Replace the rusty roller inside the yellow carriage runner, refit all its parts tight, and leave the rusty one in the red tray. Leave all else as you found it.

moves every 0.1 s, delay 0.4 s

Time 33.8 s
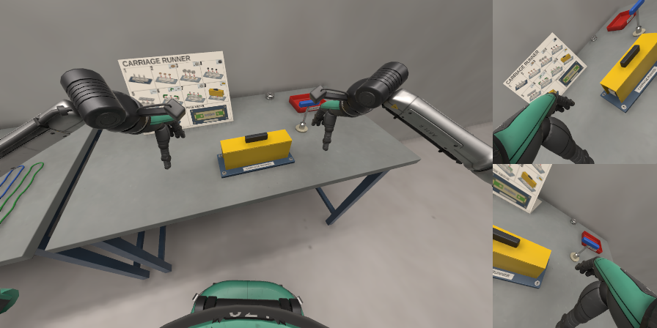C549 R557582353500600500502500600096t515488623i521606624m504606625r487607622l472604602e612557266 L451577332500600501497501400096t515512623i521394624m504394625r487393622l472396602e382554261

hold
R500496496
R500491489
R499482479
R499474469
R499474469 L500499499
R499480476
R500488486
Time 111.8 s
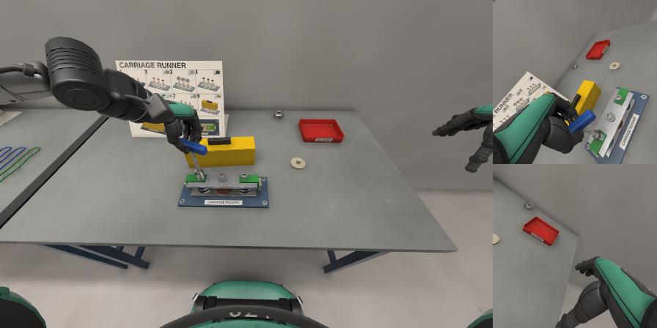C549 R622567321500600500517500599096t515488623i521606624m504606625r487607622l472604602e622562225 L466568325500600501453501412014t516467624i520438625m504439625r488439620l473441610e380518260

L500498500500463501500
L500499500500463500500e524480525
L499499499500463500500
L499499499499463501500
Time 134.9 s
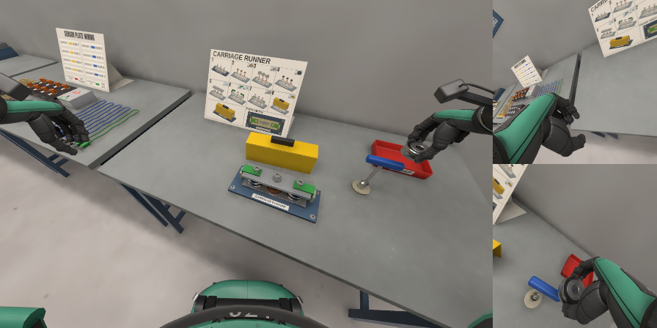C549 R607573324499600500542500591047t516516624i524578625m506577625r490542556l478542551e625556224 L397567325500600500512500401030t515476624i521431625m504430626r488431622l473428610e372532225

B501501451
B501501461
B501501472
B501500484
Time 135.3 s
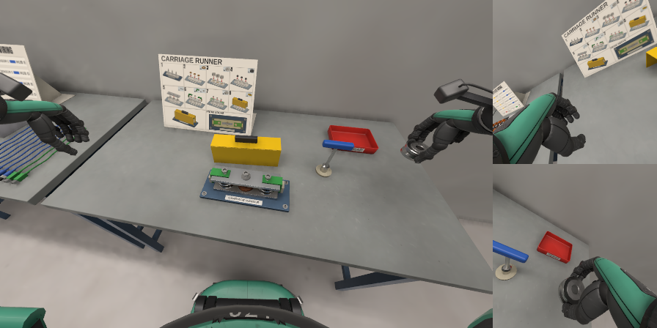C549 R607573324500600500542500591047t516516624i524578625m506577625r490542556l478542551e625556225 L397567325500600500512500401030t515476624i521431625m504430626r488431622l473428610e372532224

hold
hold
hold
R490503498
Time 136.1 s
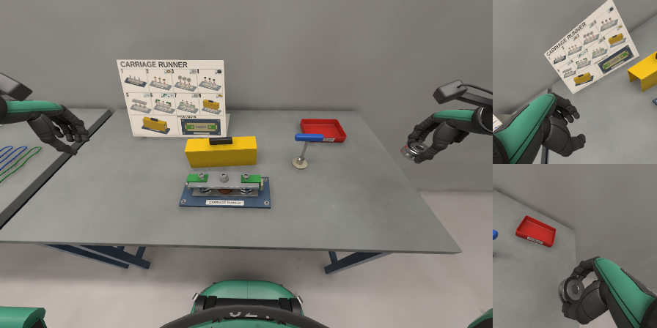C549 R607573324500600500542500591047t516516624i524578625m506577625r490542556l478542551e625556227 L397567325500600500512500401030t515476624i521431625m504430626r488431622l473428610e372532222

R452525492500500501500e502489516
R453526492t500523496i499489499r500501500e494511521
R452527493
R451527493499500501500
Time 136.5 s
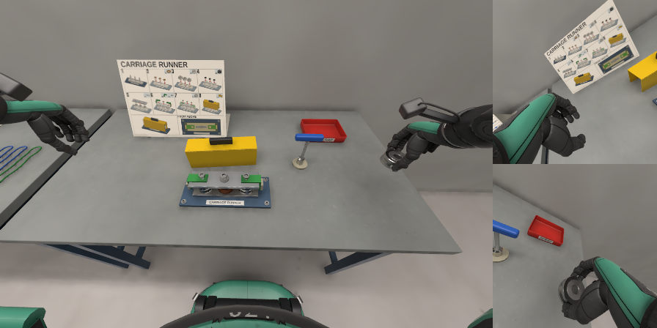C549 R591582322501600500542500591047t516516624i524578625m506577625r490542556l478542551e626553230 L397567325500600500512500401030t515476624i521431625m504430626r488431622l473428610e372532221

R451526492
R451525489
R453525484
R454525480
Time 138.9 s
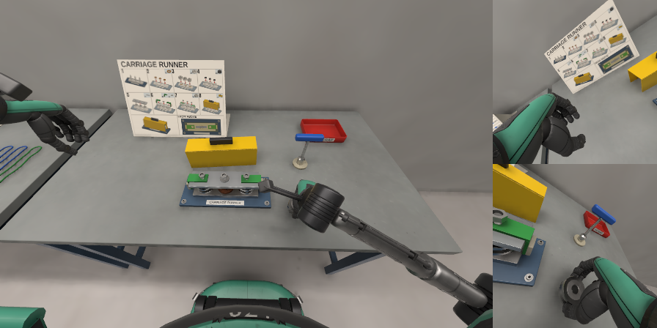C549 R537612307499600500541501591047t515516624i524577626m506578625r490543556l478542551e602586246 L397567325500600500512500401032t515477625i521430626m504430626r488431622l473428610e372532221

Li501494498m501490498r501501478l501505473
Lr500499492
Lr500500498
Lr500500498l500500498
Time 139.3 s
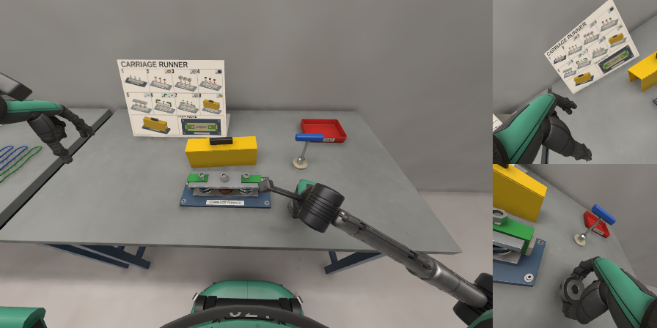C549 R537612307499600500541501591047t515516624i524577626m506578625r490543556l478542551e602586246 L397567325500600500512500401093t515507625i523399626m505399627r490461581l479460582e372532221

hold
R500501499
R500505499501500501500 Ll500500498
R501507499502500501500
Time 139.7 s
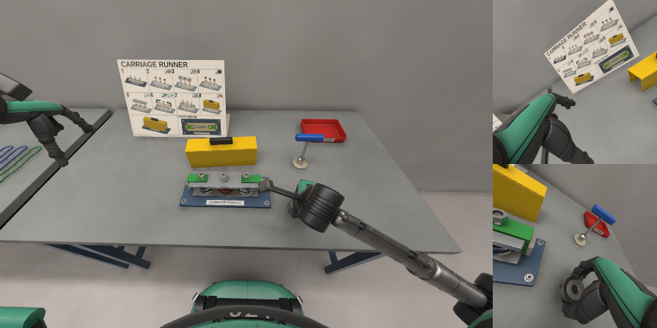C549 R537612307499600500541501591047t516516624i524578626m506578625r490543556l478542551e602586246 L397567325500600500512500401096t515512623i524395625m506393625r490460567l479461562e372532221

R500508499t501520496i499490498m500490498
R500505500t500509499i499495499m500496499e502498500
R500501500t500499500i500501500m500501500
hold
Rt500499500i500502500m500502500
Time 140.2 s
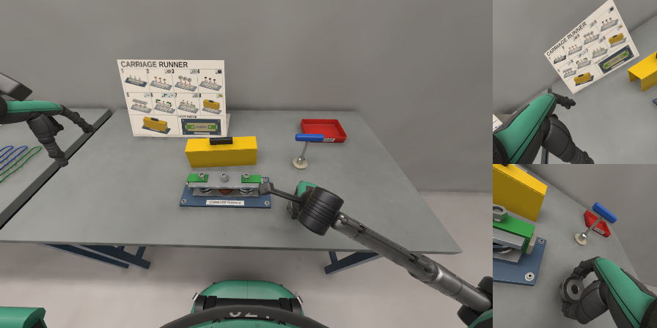C549 R537615306498600501541500591047t516516624i524578626m506578625r490543556l478542551e603586244 L397567325500600500512500401096t515512623i524395625m506393625r490460566l478461560e372532222

Rt500498500i500502500m500502500
Rt500496500i500504500m500504500
Rt500492500i500508500m500508500r500498504l500498504
Ri500506500m500506500r500499504l500499503
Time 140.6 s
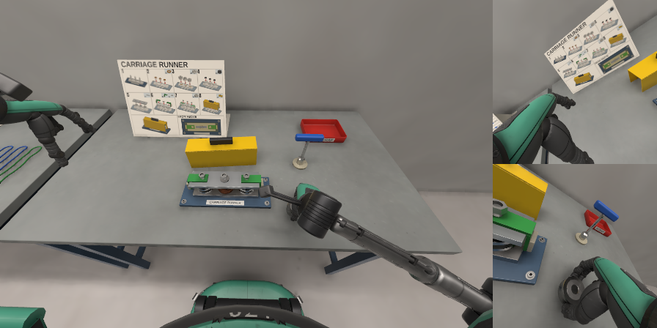C549 R537616306498600501541500591051t516513625i524580625m506580625r490543556l478542551e603585244 L397567325500600500512500401096t515512623i524395625m506393625r490460566l478461560e372532222

Rt499496500r500498507l501498506
Rl500500503
Rm501501500r500500504l500500503
Rr500500502l500500502
Rr500500502
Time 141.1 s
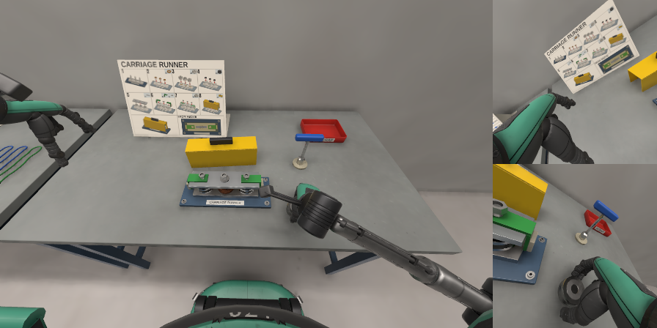C549 R537616306498600501541500591065t516506625i524587626m506587625r490542559l478541554e603585244 L397567325500600500512500401096t515512623i524395625m506393625r490460566l478461560e372532222

hold
Rr500500502l500500501
R500498500 L501500500t500492502i500503501m500502500
R500491500 L509502500t500490502i500508501m500508500
R501483501l501499501 L519505499500501500500i500512500m500512500
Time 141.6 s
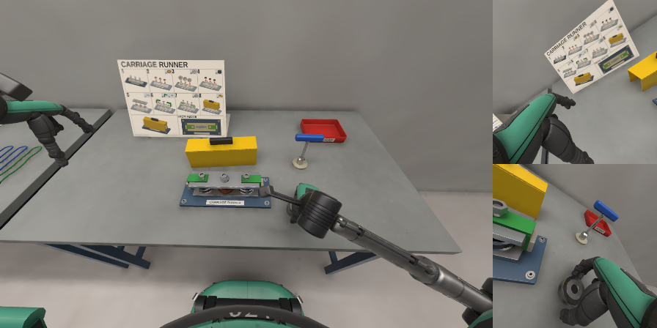C549 R537616306498600501541500591066t515506625i524587626m507588625r490541565l478540558e603585244 L397567325500600500512500401096t515512623i524395625m506393625r490460566l478461560e372532222

R506475509500499500500 L534508499500502500500t500495500m500512500
R512469517499497500500 L545511500500502500500t500497500i500504498m500505500
R519465524499495500500 L551513500500502500500t500497500i500499499m500504500
R524463527500494500500 L553514499500503500500t500498500i500501500m500501500
R528461525500494499500e517477509 L553513499500503500500t500494501i500504501m500504500r500500499l501500499
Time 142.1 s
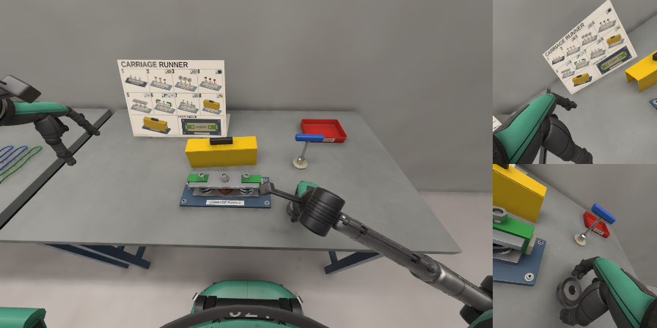C549 R538611307498600501541500591066t515506625i524587626m507588625r490541566l478540559e603584246 L403568325500600500512500401083t515503625i524407627m506403625r490460566l478461560e372532224

R530459520500493499500e518475506 L553513499500503500500t500500499i500501500m500501500r499500500
R531458519500493499500 L553514499500503500500t500496500i500502500m500502500r500499500
R531459518500493500500 L553515498t500488500i500506500m500506500r500499498l500499498
R531460518500494500500 L552513499500502500500t499500500i500499500m500499500r500500501l500500501e516501549
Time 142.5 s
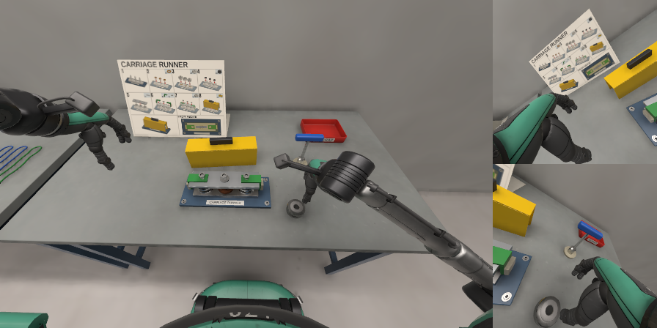C549 R546596317498600500534500594066t515506625i524587626m507588625r490541566l479539559e608577251 L425574325500600500508500400077t515500625i524408625m506408625r490460566l478461560e372531236

R529461517501494499500 L552513499500503500500t500503500m500498500l500500501e519501549
R524468514501495499500 L552513499500503500500e525503550
R517478510500496500500 L553514499500503500500e530506550
R509487506 L552513499500503500500e535505547
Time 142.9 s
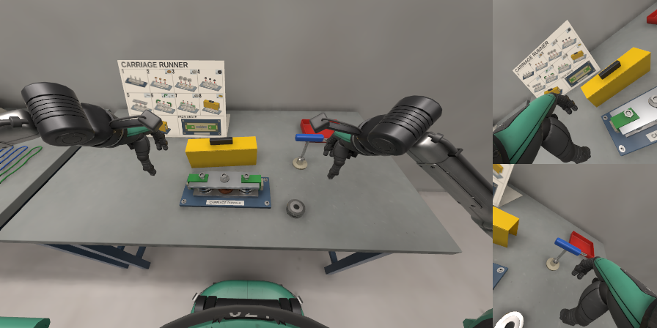C549 R560579325499600500524500597066t515506625i524587626m507588625r490541566l479539559e614568253 L447580324500600500505500400064t515492625i524413626m506412625r490459565l479461558e377532256

L550514498500503500500
L535516499
L517518499
L505512499
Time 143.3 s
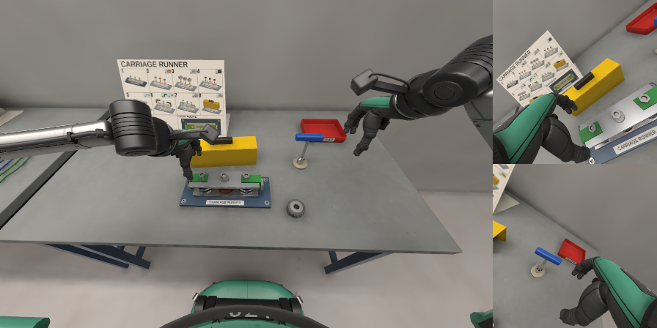C549 R569567331500600500518500598066t515506625i524587626m507588625r490541566l479539559e616563255 L470586324500600500500500400073t515498625i524409626m506409625r490460566l479461560e389534277

hold
L499500500
hold
L500500500
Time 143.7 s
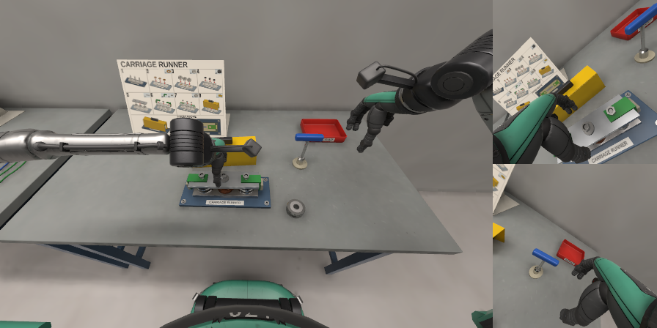C549 R569566331500600500518500598066t515506625i524587626m507588625r490541566l479539559e615563255 L482593323500600500498500400074t515498625i524409626m506409625r490460566l479461560e397538285

L503504500
L505509499501501499500
L504512499
L502513500
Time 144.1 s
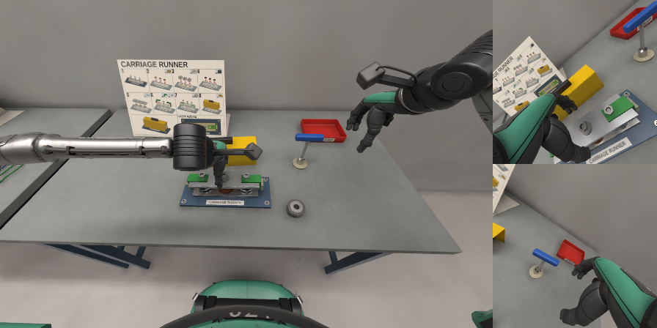C549 R569566331500600500518500598066t515506625i524587626m507588625r490541566l479539559e616563255 L482593323500600500498500400074t515498625i524409626m506409625r490460566l479461560e397538285

L501513500
L500512500
L499508500
hold
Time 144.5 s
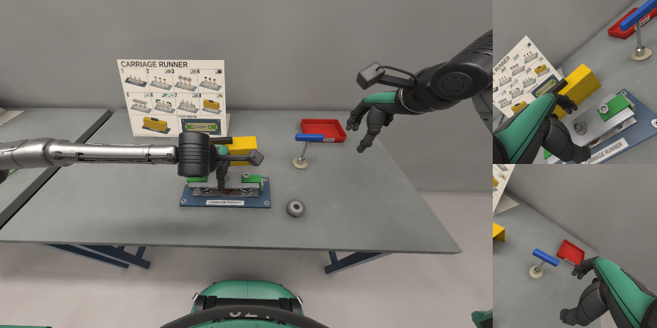C549 R569566331500600500518500598066t515506625i524587626m507588625r490541566l479539559e616563255 L484598323501600501497501400074t515498625i524409626m506409625r490460566l479461560e398540285

L500500499
Lt500499500i500502500m500502500
Lt500497500i500504500m500505500
Li500504500
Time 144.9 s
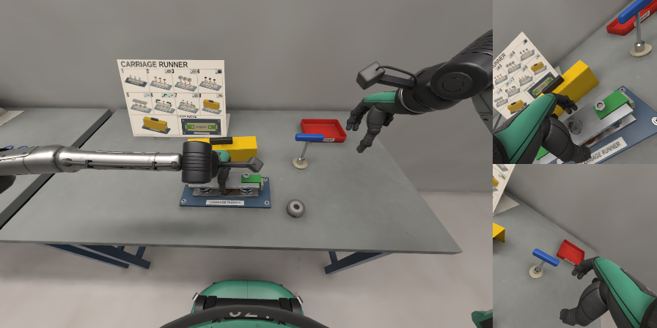C549 R569566331500600500518500598066t515506625i524587626m507588625r490541566l479539559e616563255 L484602324501600501497501400074t515498625i524409626m506409625r490460566l479461560e398542285

Lt500497500i500504500m500505500
Lt500497500i500504500m500505500
Lt500497500i500504500m500505500
Lt500497500i500505500m500505500
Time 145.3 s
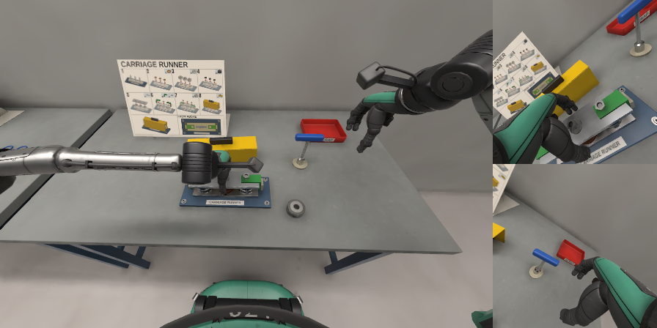C549 R569566331500600500518500598066t515506625i524587626m507588625r490541566l479539559e616563255 L484602323501600501497501400068t515496625i524412626m506412625r490460566l479461560e398542285

Lt500497500i500505500m500505500
Lt500496500i500505500m501500500
Li500500499m500499500
Lt500496500i500499500m500499500
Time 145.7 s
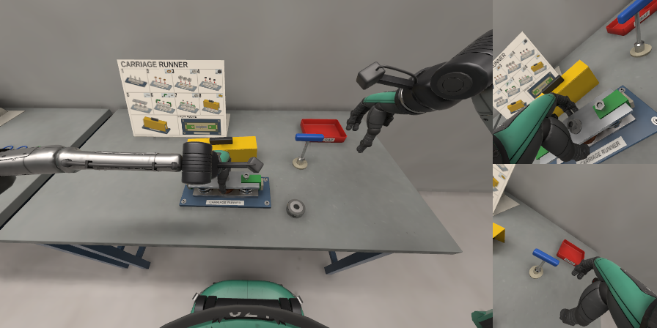C549 R569566331500600500518500598066t515506625i524587626m507588625r490541566l479539559e616563255 L484601323501600501497501400060t515493625i524417626m506418625r490460566l479461560e398542285

Li500503500m500503500r500500499
Lt501486499i499510500m500509499r500500497l500500498
Lt501476496i499515498m500514497l501500497
Lt502472495i499516498m499515496r500500497
L500498500t502471494i499517497m499516496r500500497l501499497
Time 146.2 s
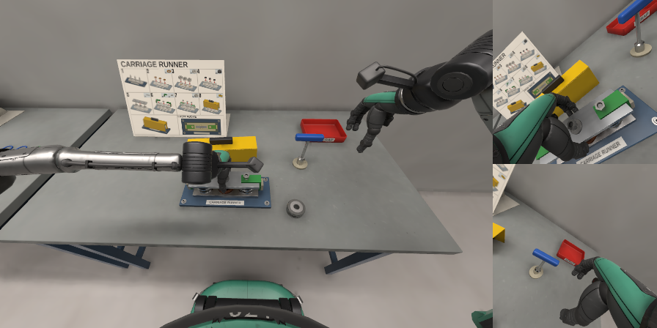C549 R569566331500600500518500598066t515506625i524587626m507588625r490541566l479539559e616563255 L484601323501600501497501400057t515490625i524418625m506418625r490460566l479461560e398542285

L500496500t502471494r500500497e501495501
L500495500r500500497l500500498
L500493500r500500497l500500498
L500492500
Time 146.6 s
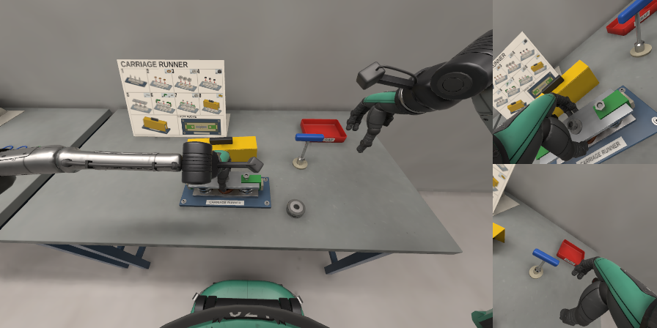C549 R569566331500600500518500598066t515506625i524587626m507588625r490541566l479539559e616563255 L484601323501600501497501400052t515488625i524420625m506420625r490460563l479461557e398542285

L500493500r500499497l500499498
L500493500
hold
Lm500515496r500499499l500499498
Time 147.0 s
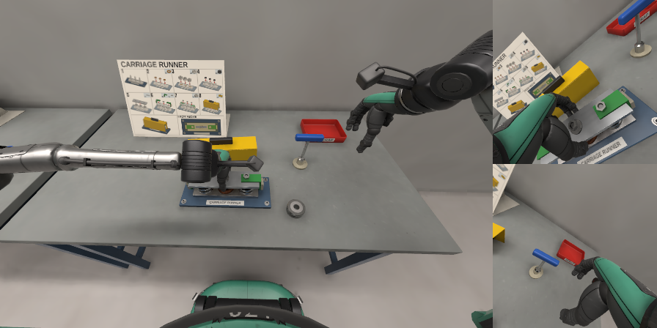C549 R569567331500600500518500598066t515506625i524587626m507588625r490541566l479539559e616563255 L484600323501600501497501400052t515488625i524421625m506420625r490460559l479460554e398541285

hold
hold
L500498499r500499499
L500497499
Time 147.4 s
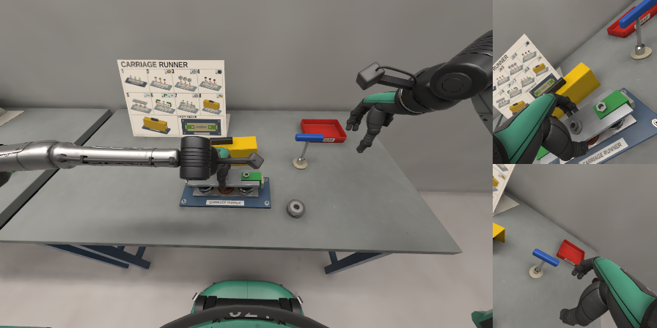C549 R569567331500600500518500598066t515506625i524587626m507588625r490541566l479539559e616563255 L484599324501600501497501400052t515488625i524421625m506421625r490459557l478459552e398540285

L500495499
L500492500
L500489500
L500488499
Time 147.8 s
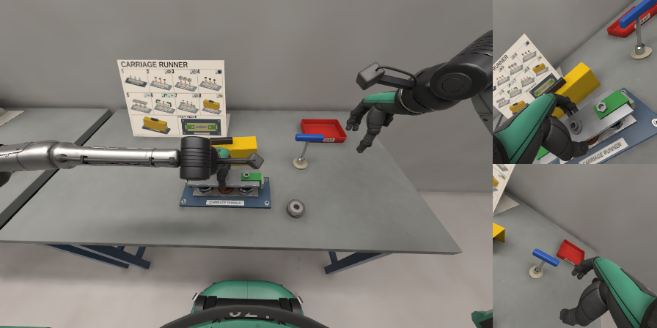C549 R569567331500600500518500598066t515506625i524587626m507588625r490541566l479539559e616563255 L484599323501600501497501400052t515488625i524421625m507421625r490458556l478459551e398540285

L500487499
L500486500
L501483500
L500480499
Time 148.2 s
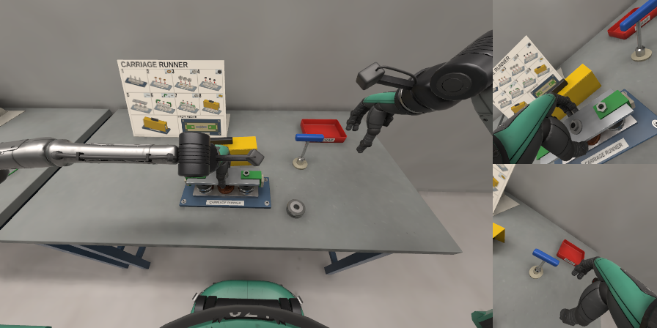C549 R569567331500600500518500598066t515506625i524587626m507588625r490541566l479539559e616563255 L484596323501600501497501400052t515488625i524421625m507421625r490458556l478459551e398539285

L498477499
L493479500
L483486500e485491487
L472493500e478494478
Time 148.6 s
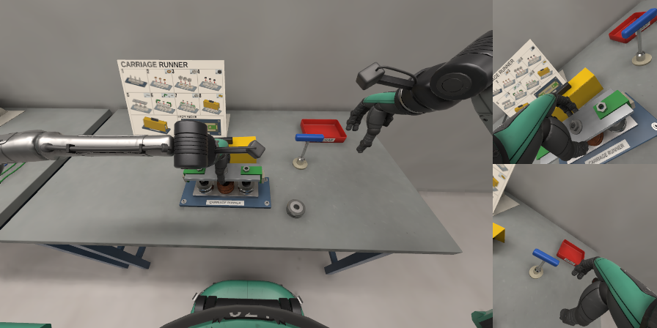C549 R569567331500600500518500598066t515506625i524587626m507588625r490541566l479539559e616563255 L484590323501600501497501400052t515488625i524421625m507421625r490458556l478459551e398537285

L464496500e471497469
L460498500e471498464
L459498500e473498461
L460498500e476499460
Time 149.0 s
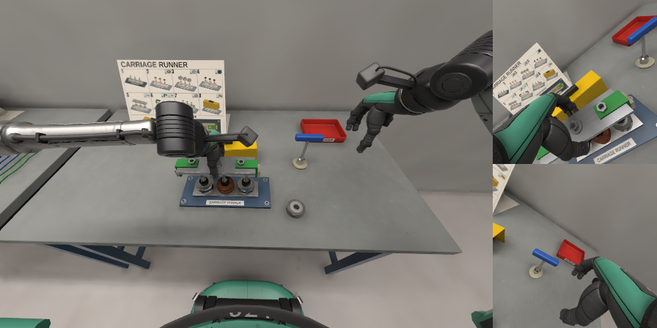C549 R569567331500600500518500598066t515506625i524587626m507588625r490541566l479539559e616563255 L477584323501600501497501400052t515488625i524421625m507421625r490458556l478459551e392534280

L460498500e478499459
L459498501e482498459
L459498501
L459497501
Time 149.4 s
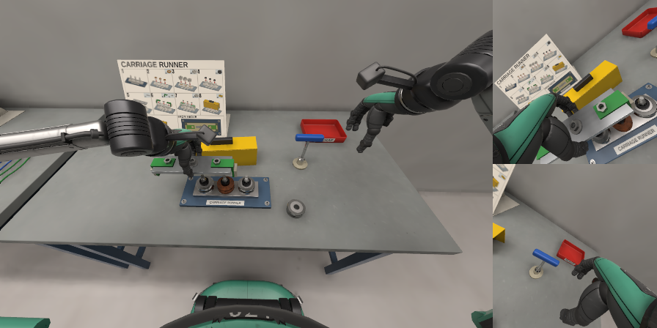C549 R569567331500600500518500598066t515506625i524587626m507588625r490541566l479539559e616564255 L462584324501600501497501400052t515488625i524421625m507421625r490458556l478459551e383533268

L460498500
L460498500
L462499500500499500500
L466500500
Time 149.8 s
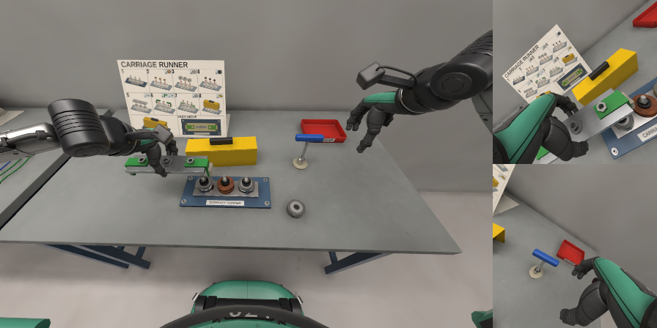C549 R569567331500600500518500598066t515506625i524587626m507588625r490541566l479539559e616564255 L442584324501600501497501400052t515488625i524421625m507421625r490458556l478459551e374533246

L472503500
L478507500
L482511500
L486512500
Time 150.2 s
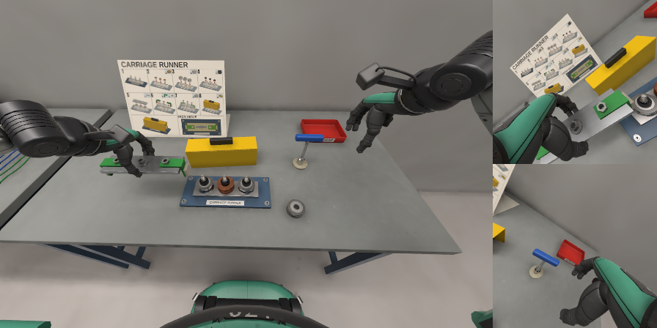C549 R569567331500600500518500598066t515506625i524587626m507588625r490541566l479539559e616564255 L426584325501600501498501400052t515488625i524421625m507421625r490458556l478459551e372532233

L491508500
L495504499501500500500
hold
hold
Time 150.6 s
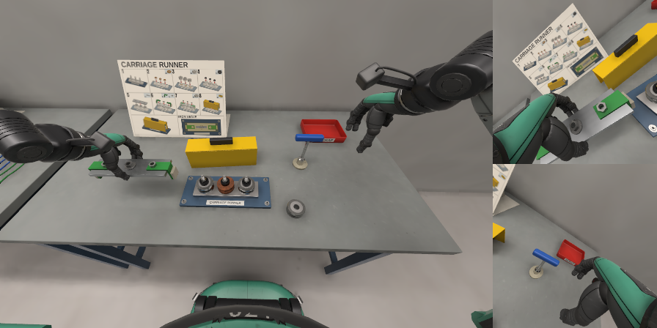C549 R569567331500600500518500598066t515506625i524587626m507588625r490541566l479539559e616564255 L418590325501600501498501400052t515488625i524421625m507421625r490458556l478459551e372532228

L500497500
hold
hold
Rt500497500i499504500m499492498
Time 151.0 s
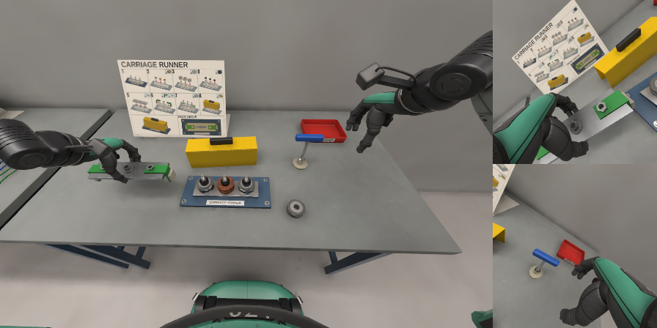C549 R569567331500600500518500598066t515506625i524587626m507588625r490541566l479539559e616564255 L416591325501600501498501400052t515488625i524421625m507421625r490458556l478459551e372532227

Rt500491500i496511500m498477488
Rt500485499i493516499m499459466
Rt500485498i493514498m500466458
Rm501480463
Rt500495499
Rm501499492
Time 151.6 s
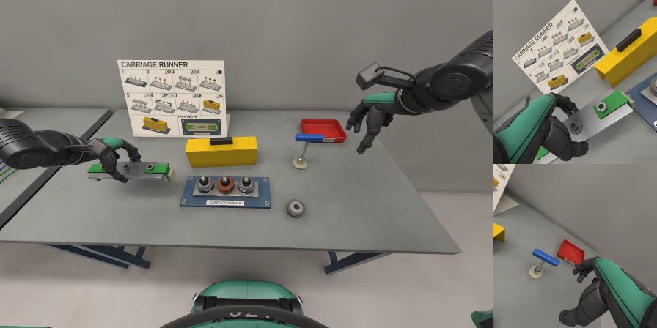C549 R569567331500600500518500598068t515498625i520598626m505563612r490541566l479539559e616563255 L416591325501600501498501400052t515488625i524421625m507421625r490458556l478459551e372532227

hold
hold
Rm500500499
R496501499t500505502i499490502
